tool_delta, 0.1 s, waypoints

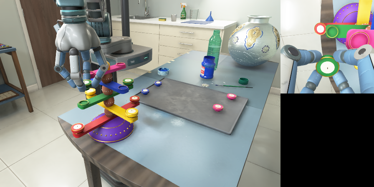R -159 212 501, 1 100 0, 100 -1 3, 36, tips 0 -27 157, 28 0 157, 0 28 157, -27 0 157. Base. Camera 458, 0 45 89, 100 1 0

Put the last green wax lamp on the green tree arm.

R523465516500501495486t500507498i490500496m500487495r512500495 B500500499
